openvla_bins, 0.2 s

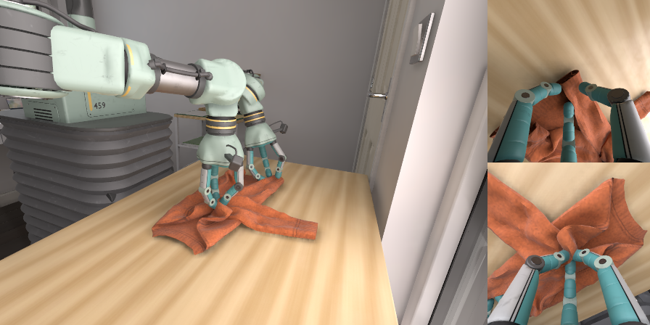R -53 82 534, -5 95 32, -99 -9 11, 4, tips 0 -7 146, 9 8 147, -8 8 147. L 73 35 717, 26 95 16, 81 -13 -57, 32, tips 0 27 147, 19 -11 147, -20 -12 146. Base. Camera 1050, 5 -95 -32

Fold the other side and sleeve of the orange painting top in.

129 130 127 128 131 129 0 128 128 128 128 128 128 128 128 128 128 128 128 128 128 128 54 128 127 128 128 128 128 129 128 128 128 128 128
